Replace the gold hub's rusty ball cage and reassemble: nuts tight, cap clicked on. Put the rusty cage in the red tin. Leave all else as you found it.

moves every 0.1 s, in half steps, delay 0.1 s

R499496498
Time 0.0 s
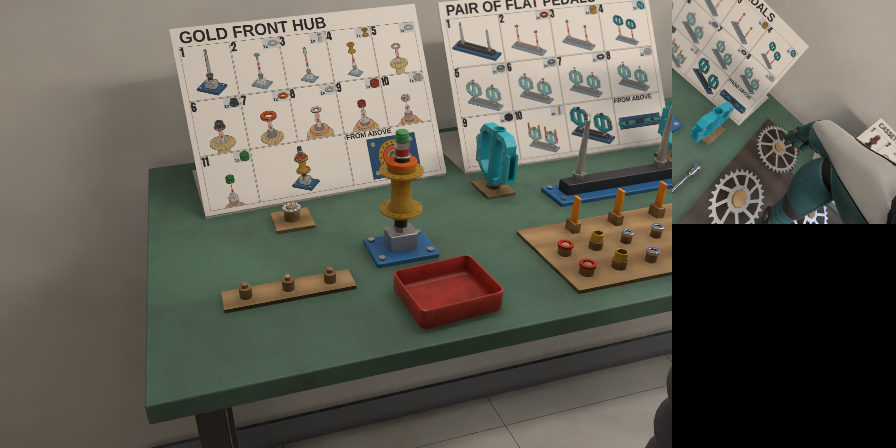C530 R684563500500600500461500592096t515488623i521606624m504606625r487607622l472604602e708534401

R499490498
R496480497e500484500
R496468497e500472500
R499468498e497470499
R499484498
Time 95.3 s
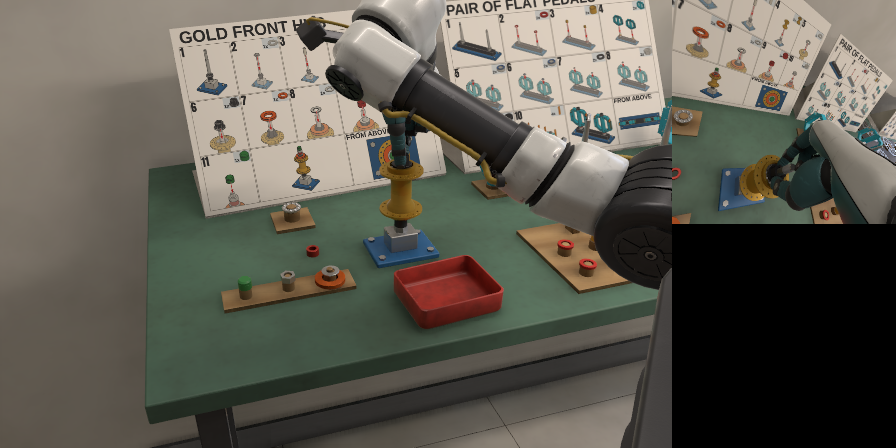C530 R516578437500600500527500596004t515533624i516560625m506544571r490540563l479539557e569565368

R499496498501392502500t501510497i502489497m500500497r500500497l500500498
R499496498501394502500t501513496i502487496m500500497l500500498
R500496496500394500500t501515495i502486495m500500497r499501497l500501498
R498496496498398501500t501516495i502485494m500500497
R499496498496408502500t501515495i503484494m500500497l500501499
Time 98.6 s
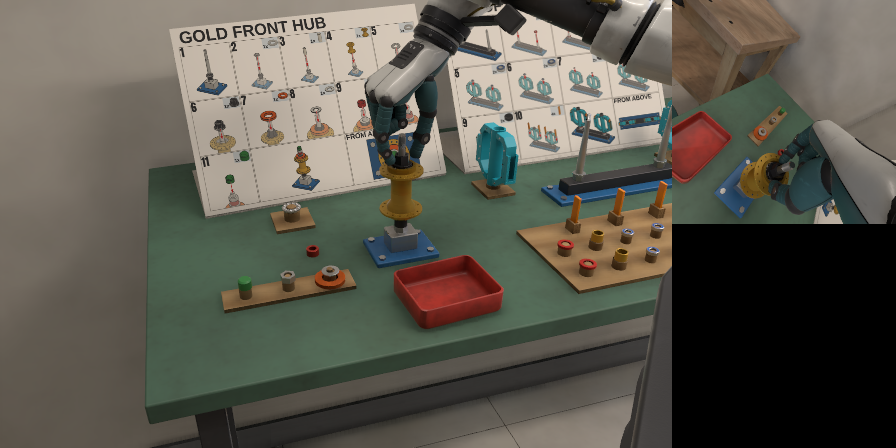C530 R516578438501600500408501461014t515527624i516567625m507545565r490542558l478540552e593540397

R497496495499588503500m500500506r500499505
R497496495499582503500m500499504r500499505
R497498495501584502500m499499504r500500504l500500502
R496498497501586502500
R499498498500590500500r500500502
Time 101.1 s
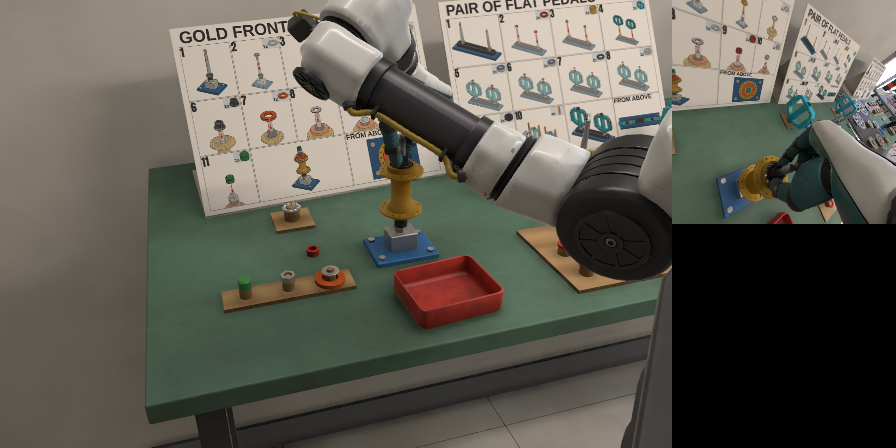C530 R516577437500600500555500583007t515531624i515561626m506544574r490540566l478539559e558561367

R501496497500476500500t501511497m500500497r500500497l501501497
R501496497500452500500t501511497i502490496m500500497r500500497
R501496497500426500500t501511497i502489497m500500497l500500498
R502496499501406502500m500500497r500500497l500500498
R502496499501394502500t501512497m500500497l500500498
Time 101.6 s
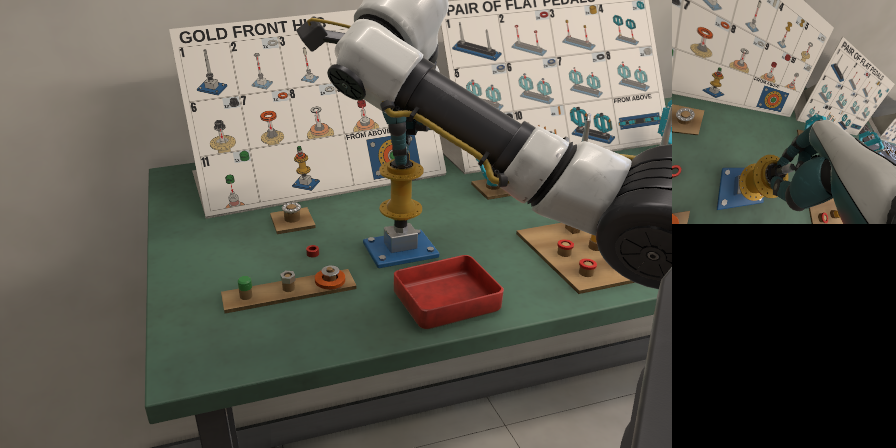C530 R516578437501600500515500599004t515533624i516560625m506544569r491540561l479540555e567564368

R502496499500392500500t501514496i501487496m500500497r500500497l500501498
R499496498500392500500t501516495i501486494m500500497l500501498
R499496498498396501500i502486494m500500497r499501498l500501498
R501496497498398501500m500500497r499501498l500501498
R501496497499404503500t501515495m500501498
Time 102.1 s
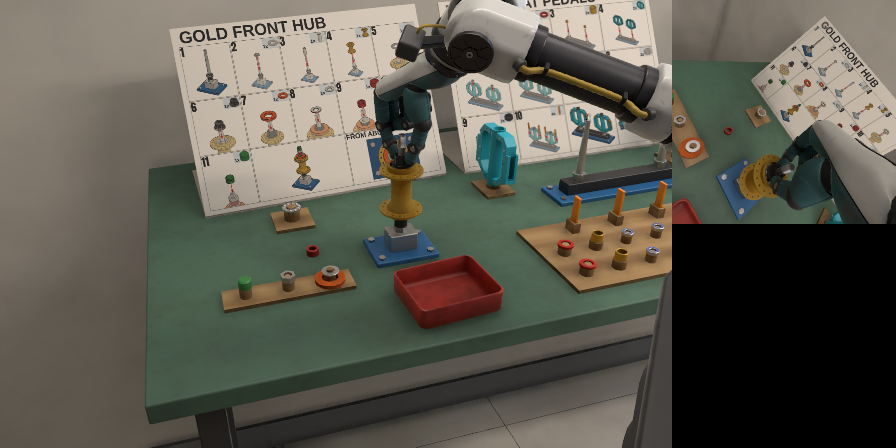C530 R516577437501600501425500566004t516534624i516560625m506544564r490541558l479541552e601553384

R499496498499416503500
R499496498498420501500t501513495i502484494r500502499
R499496498498420501500
R500496500498418501500
R500496500500414500500
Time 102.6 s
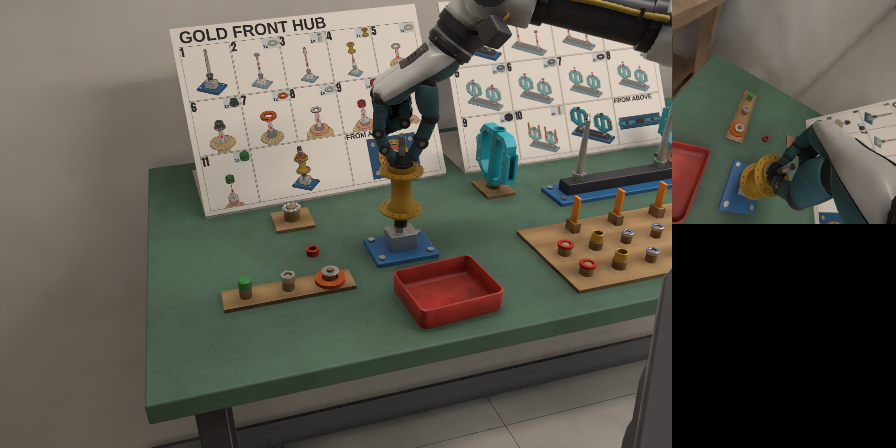C530 R516578437500600501400500492004t515534623i515561625m506545563r490543556l478542551e607538396

R499496498500408500500
R499496498500404500500
R498494496500414500500
R500494496499434498500
R500494496499464498500
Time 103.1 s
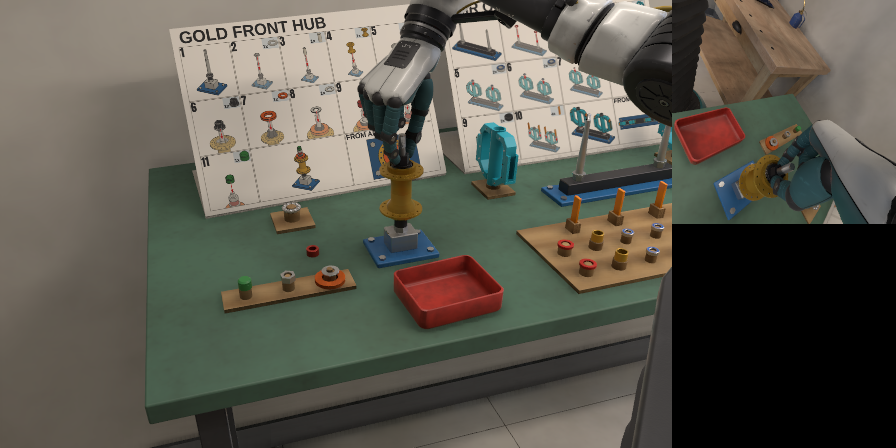C530 R516577437499600500436499423004t515533623i516560625m506545563r490543556l478542551e581540397

hold
R503496496502498499500
hold
hold
R501494497502502499500t501511497i502489497
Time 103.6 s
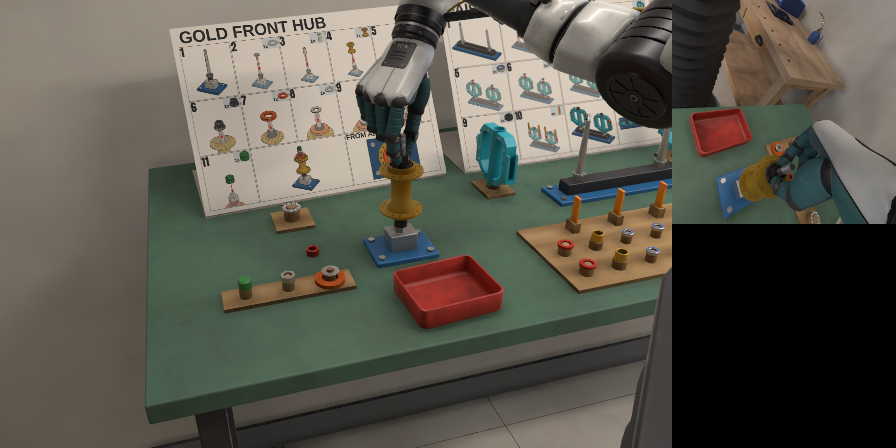C530 R516577437499600499445499417004t515533623i516560624m506545563r490543556l478542551e574539397

R501496497502512499500t500504499i500496499
R502496499502548499500t500499500i500501500
R504496498500586500500t500497500i500503500
R505496497500596500500t500496500i500504500
R504496498501592502500
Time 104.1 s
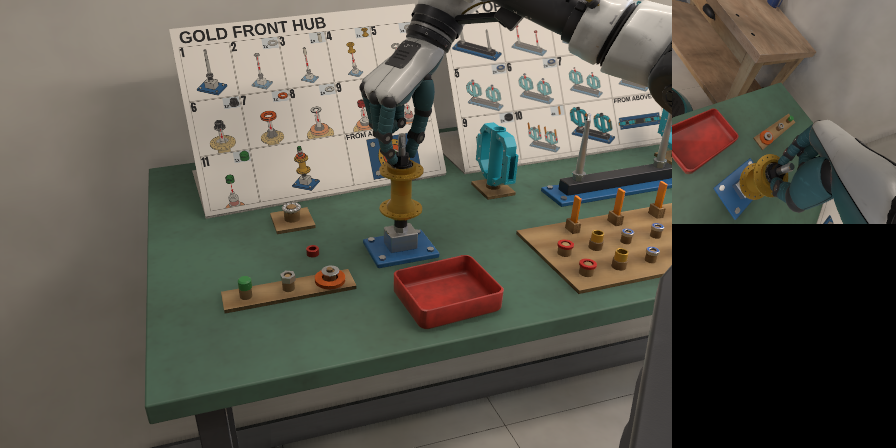C530 R516577437501600500415501448008t515531624i516563625m506545563r490543556l478542551e587540397

R499496498501590502500
R498498496501586502500
R497498495501584502500
R498496496501584502500t501498500i500501500m500501503r500498503l500499504
R498496496501588502500m500499507r500498506l500499503
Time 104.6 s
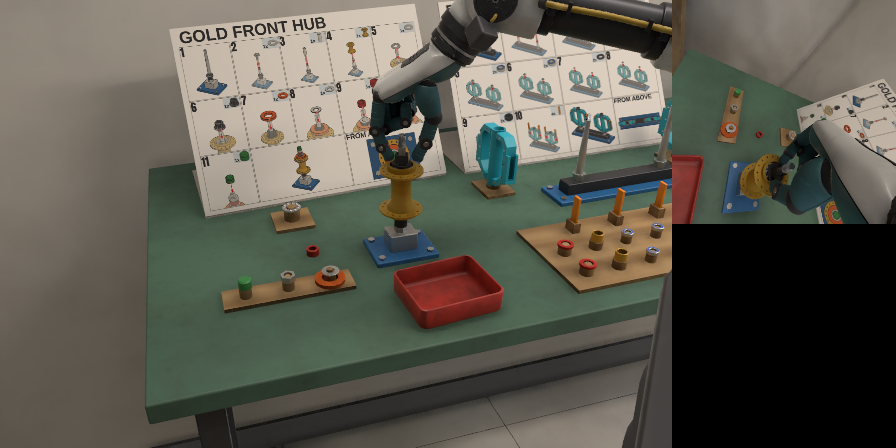C530 R516577437501600500403501525012t515529624i516565625m506545563r490543556l478542551e609538395

R499498498501592502500i499502500m500497506r500499504l501498506
R499498498500600500500m500499506r500500502
R499498498499606498500t500499501m500501503r500500502l500500503
R498498496501610497500m500501503l500500502
R498500496501612497500m500500502r500500502l500500502
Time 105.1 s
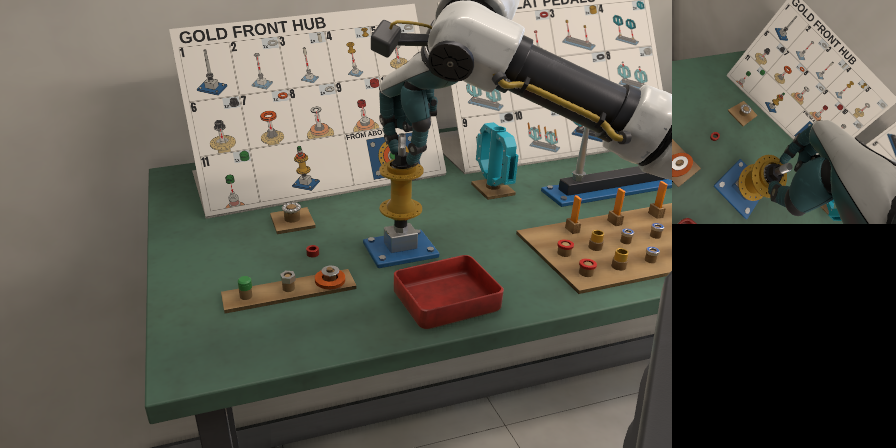C530 R517577437499600500460500592015t515526624i515568625m506544571r490541562l478540558e594558379

R497500495498614496500m500500502r500500502
R497498495498606496500m500500502r500500502
R497498495500584496500r500500502
R500498496501560497500
R500498496499532498500
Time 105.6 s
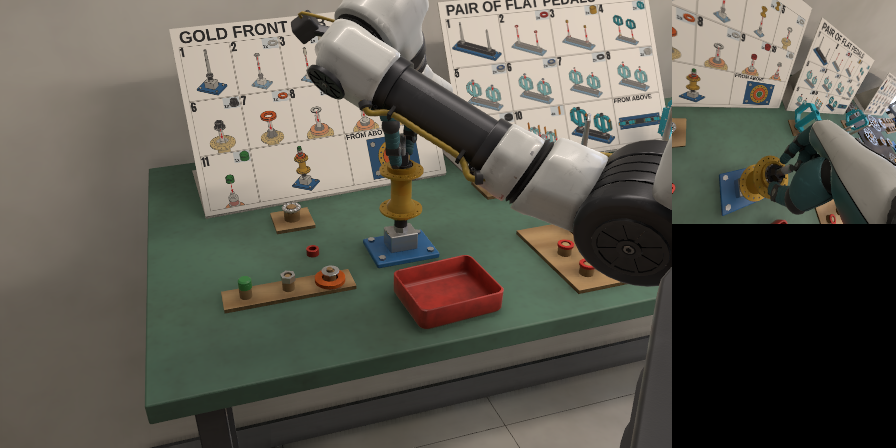C530 R516577437500600500548500588015t515526625i515568625m507544574r490541565l478539559e561563367

hold
hold
R501496497
Rt500506500i501494501
Ri501491501
Rt500506500i501495500
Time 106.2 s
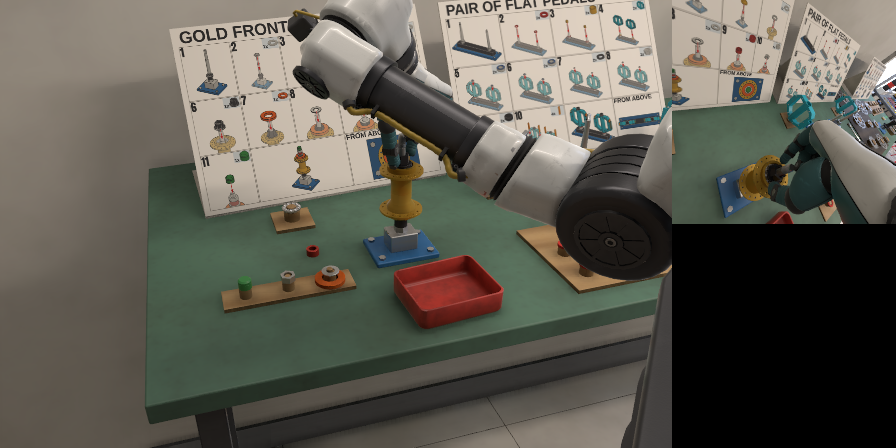C530 R516577437500600500556500583014t515527625i515567625m507544574r490541565l478539559e557561367

Rt499505500i500495500
Rt500505499i501493498
Rt501511497i502487496m500500497r500500498l501500498
R501496497500496500500t501515494i503483493r500500497
R501496497500488500500t501512496i502486495m500500497l501500497
R501496497500474500500t501513495m500500497r500500497
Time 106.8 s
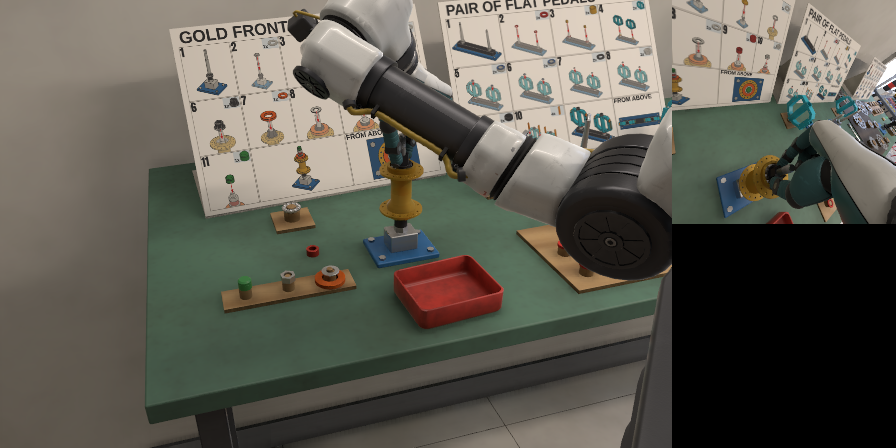C530 R516577437500600500555500584004t515533625i516560626m507544572r490541564l479539558e558561367

R501496497501450502500t501516495i502484495m500500497r500500497l500500498
R501494497501426502500i503484494m500500497l500500498
R501494497500406500500m500500497r500500497l500500498
R502496499502394499500i503483493m500500497l500501498
R501496497501390502500m500500497r500501497l500501498
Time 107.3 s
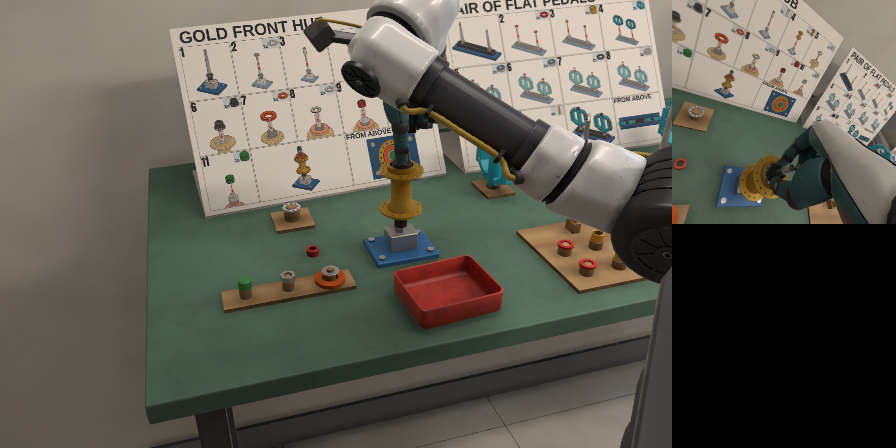C530 R516577437500600500503500600004t515533624i516559626m507544568r490540560l479540555e573565369

R501494497499392503500
R500494496498394501500t501517494i503484494m500500497l500501498
R500496496498398501500r500501499
R500494496498406501500
R501494497499414503500
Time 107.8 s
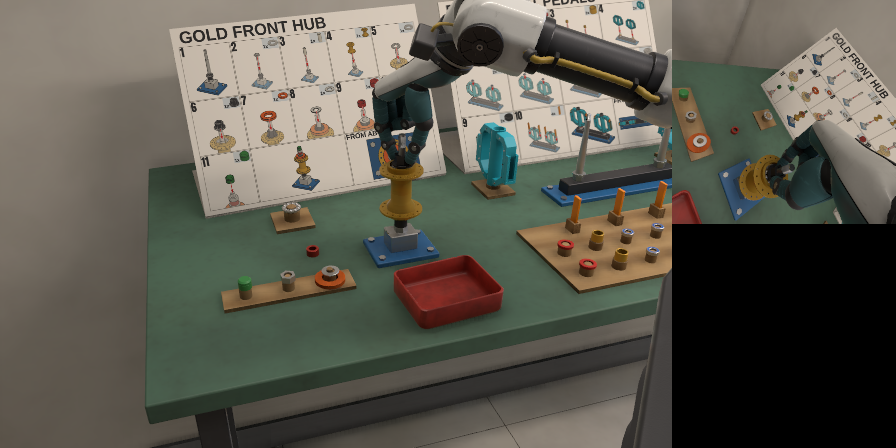C530 R516577437501600500424500565004t516533624i516560625m507544564r490541557l478541552e606547388

R501496497499418503500t501514495m500501499r499501499
R502496499498420501500
R500496500499420498500
R500496500500414500500
R502496499498404501500
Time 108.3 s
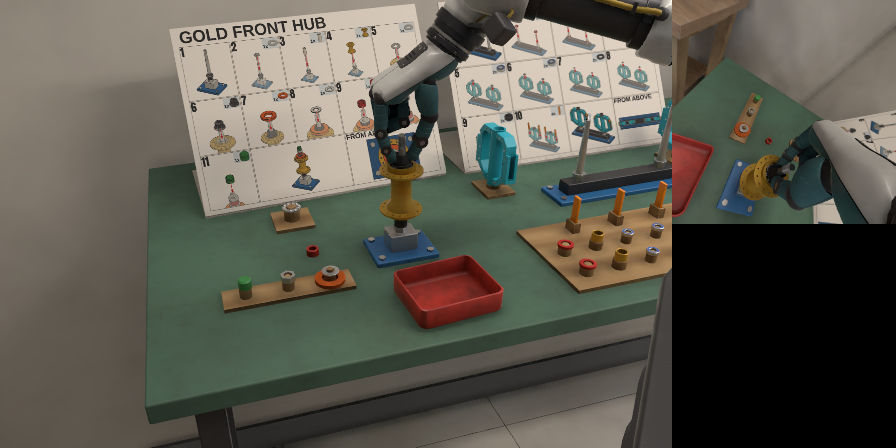C530 R516577437500600501401501484004t515534624i516560626m507545562r490543556l478541551e603538396

R501494497500404500500
R501494497499416498500
R501494497499438498500
R500494496499466498500
R503494496
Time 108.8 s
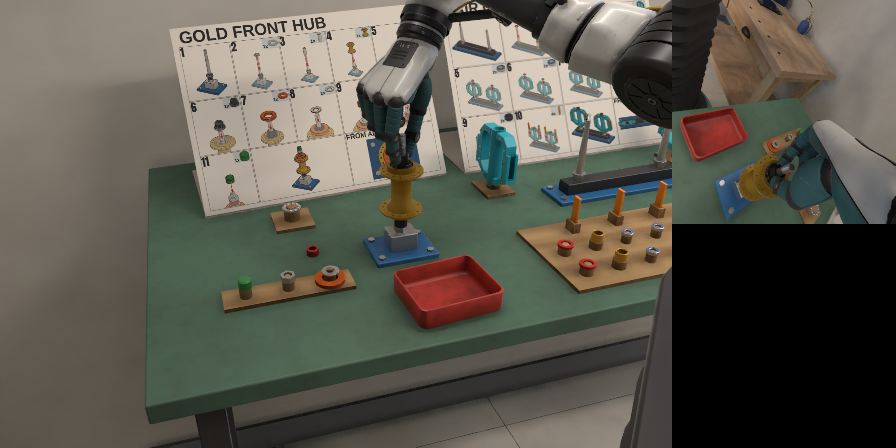C530 R516577437499600500440499420004t516533624i516560626m507545562r490543556l478541551e576540397

R503494496502498499500t502516495
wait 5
R503494496
hold
hold
R503494496500502500500t501511497i501488496
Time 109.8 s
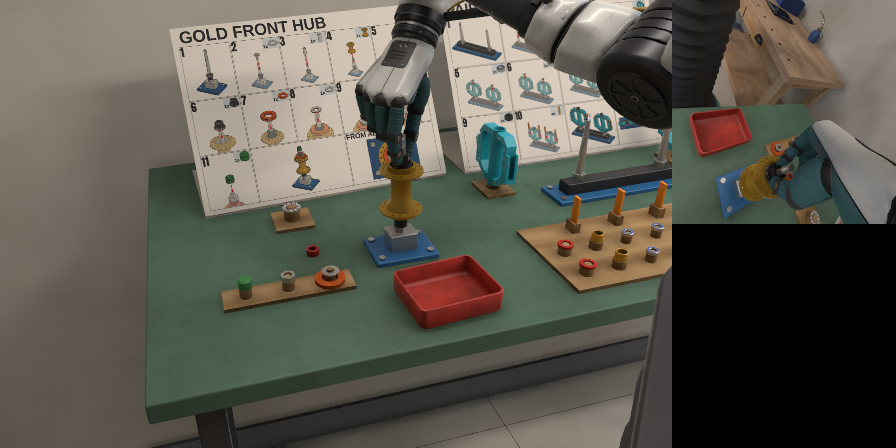C530 R516577437500600500445500417005t516533624i516560626m507545562r490543556l478541551e574539397

R503494496500510500500t500503499i500496499
R504494498502548499500t500499500i500501500
R504494500502586499500t500497500i500503500
R504494498500598500500t501495500i500506500m500500501r500500501
R503496496499594503500t500494500i500506499m500500502r500498503l500499504
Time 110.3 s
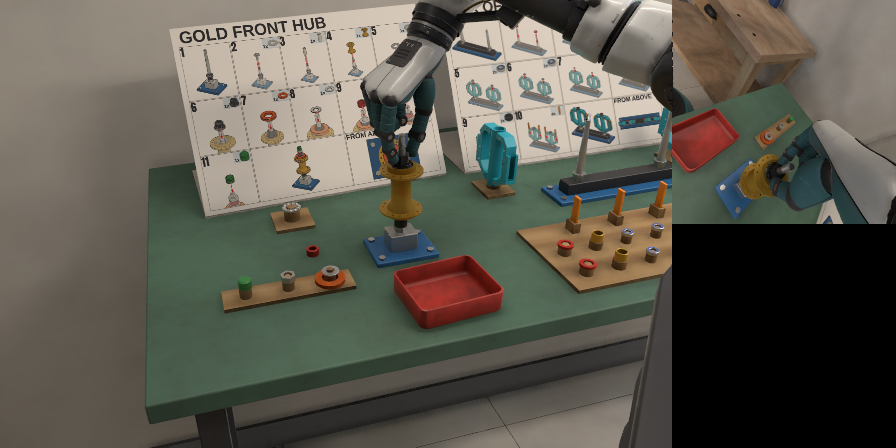C530 R516577437501600501420501440008t515532624i516563626m507545562r490543556l478541551e587540397

R501498497499590503500i500505499m500499507r500498506l500499503
R498498496501586502500i499503499r500500504l501498506
R495496496501584502500i499500500m499500506r500500503l501499504
R495496496501584502500m499500505r500500502l501499504
R498498496501588502500m500499504r500500502
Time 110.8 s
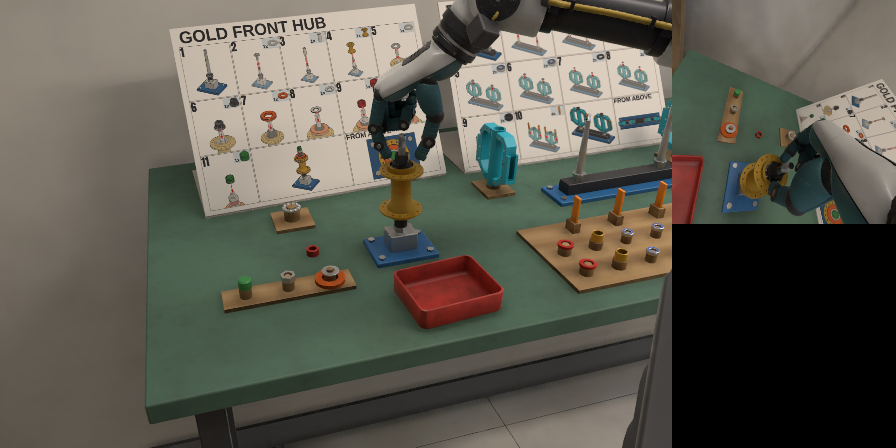C530 R516577437500600500403500525016t515526624i515569625m506544570r490541562l479539557e609537395

R499498498500590500500m500499503r500500502
R499498498500596500500i500499500m500500502r500500502l500500501
R498498496502592499500
R498498496501574497500
R498498496501550497500r500499501
